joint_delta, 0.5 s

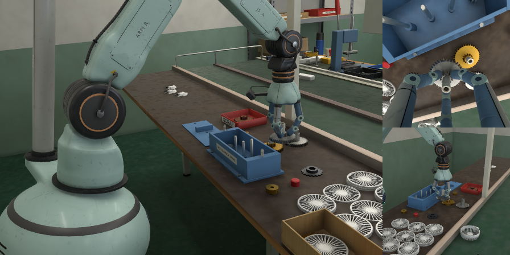R joints 9 23 99 2 47 -34, 477 -81 79, 0 0 -100, 92 39 0, 20, tips 0 -18 146, 16 9 146, -15 9 146. Torso joints 155. Camera -306 -776 466, 53 78 -33, 82 -58 -7

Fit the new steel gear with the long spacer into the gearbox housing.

R432383642482478636485t500516492i480489488m519488488
